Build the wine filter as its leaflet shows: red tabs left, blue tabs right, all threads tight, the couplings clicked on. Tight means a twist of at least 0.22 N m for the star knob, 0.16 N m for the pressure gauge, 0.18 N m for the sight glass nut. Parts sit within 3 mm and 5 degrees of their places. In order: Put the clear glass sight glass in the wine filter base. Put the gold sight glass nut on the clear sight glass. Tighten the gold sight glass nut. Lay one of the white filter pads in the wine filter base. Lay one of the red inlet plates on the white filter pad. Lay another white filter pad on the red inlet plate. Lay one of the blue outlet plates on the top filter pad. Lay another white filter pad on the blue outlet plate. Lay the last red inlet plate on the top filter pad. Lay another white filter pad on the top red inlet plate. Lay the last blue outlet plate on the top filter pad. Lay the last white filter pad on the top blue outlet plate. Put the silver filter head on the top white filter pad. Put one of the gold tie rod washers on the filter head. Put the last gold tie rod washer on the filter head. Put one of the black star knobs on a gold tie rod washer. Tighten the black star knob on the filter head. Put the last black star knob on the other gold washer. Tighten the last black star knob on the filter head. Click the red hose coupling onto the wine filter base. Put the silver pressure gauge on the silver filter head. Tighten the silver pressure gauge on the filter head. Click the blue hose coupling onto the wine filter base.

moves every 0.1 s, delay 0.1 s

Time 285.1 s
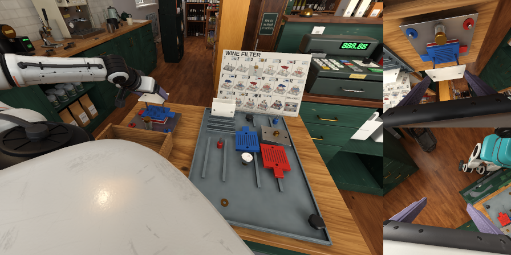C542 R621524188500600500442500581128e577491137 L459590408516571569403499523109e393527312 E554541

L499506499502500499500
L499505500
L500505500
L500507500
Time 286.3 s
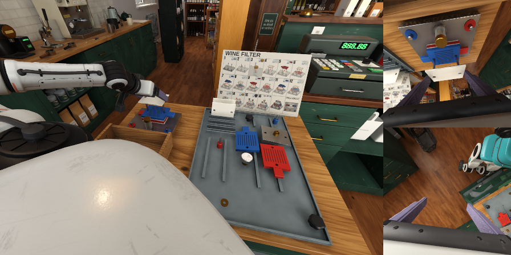C541 R621524188500600500442500581128e577492137 L459592407517568571403500524109e392528311 E554541

hold
hold
hold
L499505498
L499503497
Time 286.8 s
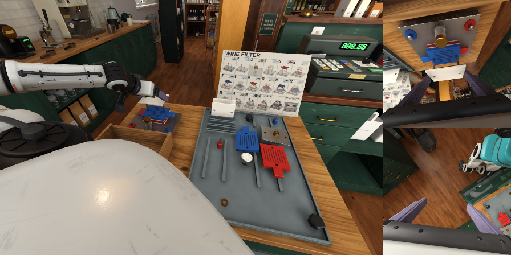C541 R621525188500600500442500581128e577492137 L459592407517568572403500524109e392528311 E554541

L500502498
L501502499
L502500501
L501500502
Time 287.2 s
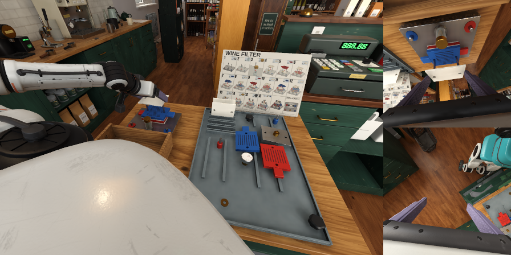C542 R621524188500600500442500581128e577491137 L459593406517569570403500523109e392528311 E554541

hold
L499499503
hold
L498499502
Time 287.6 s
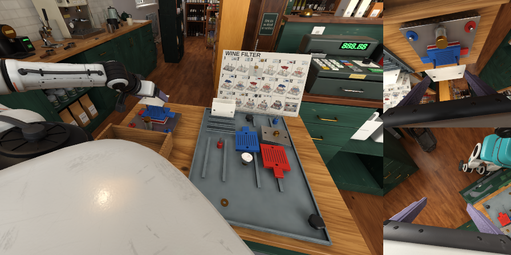C541 R621524188500600500442500581128e577491137 L459593407517569570403500523109e392528312 E554541

L497499501
L498500500
L500500499
L501500499
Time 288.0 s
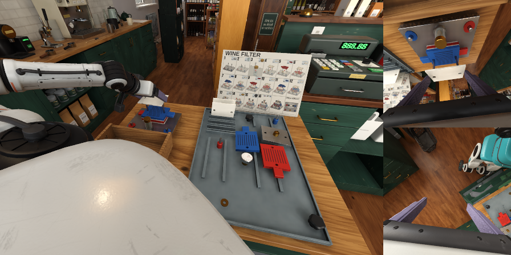C542 R621524188500600500442500581128e577491137 L458593407517569570403500523109e392528311 E554541

L501502500
L502505501
L501504501
hold
